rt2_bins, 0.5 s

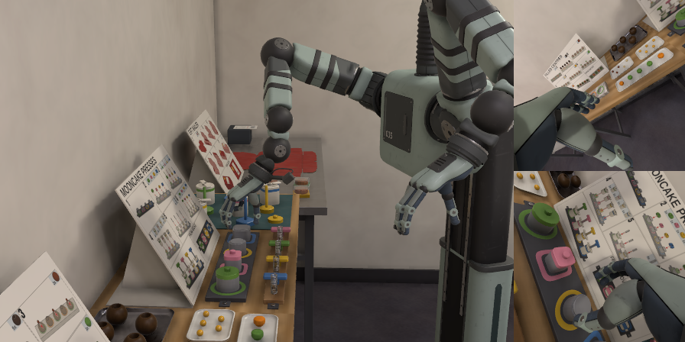R 486 -106 90, 1 0 -100, 100 9 1, 58, tips 12 4 105, 20 75 106, 5 75 105, -8 34 56. L 308 471 273, 0 0 -100, -100 0 0, 81, tips 13 10 103, 18 -89 104, 3 -89 105, -11 -90 102. Base. Camera 805 1329 625, -23 -94 -26, -97 25 -2

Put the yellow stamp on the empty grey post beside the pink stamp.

0 98 81 131 128 128 197 69 128 128 128 128 128 128 128 128 128 128 128 128 128 128 128 128 128 128 0 128 128 128 128 128 128 128 128 128 128 128 128 128 128 128
